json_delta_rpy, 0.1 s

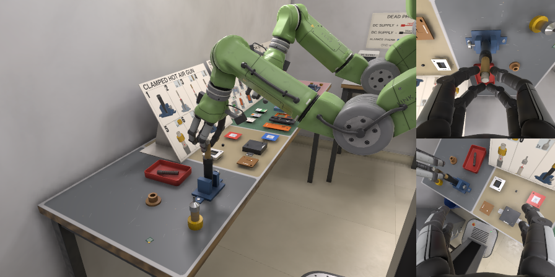R 431 -137 231, 32 33 -89, 35 -91 -21, 126, tips 18 -74 147, 18 74 147, -18 74 147, -18 -74 147. L 529 96 157, 33 -9 -94, 22 97 -1, 17, tips 19 15 147, 18 -18 147, -18 -6 148, -18 10 147. Base. Camera 262 742 492, 33 -85 -42, -94 -35 -3

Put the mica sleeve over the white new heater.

{"left": {"grip": 0.23, "thumb": {"thumb_x": 0.0, "thumb_y": 5.7, "thumb_z": 0.0}, "index": {"index_x": 0.0, "index_y": -6.4, "index_z": 0.0}, "middle": {"middle_x": 0.0, "middle_y": -9.5, "middle_z": -0.1}, "ring": {"ring_x": 0.0, "ring_y": 9.4, "ring_z": -0.1}}}
